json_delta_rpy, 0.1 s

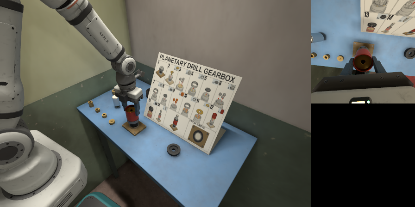R 445 -94 108, 0 0 -100, 1 -100 0, 54. Base. Camera 35 -482 593, 66 42 -63, 51 -86 -3

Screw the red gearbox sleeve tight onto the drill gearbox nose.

{"arm": {"grip": 0.59}}
